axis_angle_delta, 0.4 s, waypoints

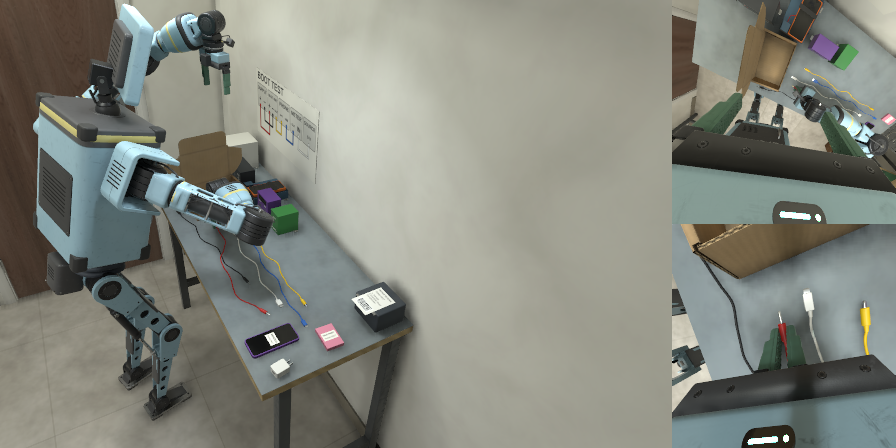R 314 -148 878, 9 32 -94, 96 -27 0, 9. L 429 -48 1367, 0 0 -100, 0 -100 0, 110. Base. Camera -460 -1399 1907, 63 53 -57, 68 -73 7

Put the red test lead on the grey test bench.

right position: 0.0 0.0 -1.0; gripper: 0.0
left position: 0.0 0.0 0.0; rotation: 0.00 0.79 -0.61 0.1
base: 0.0 0.0 0.0
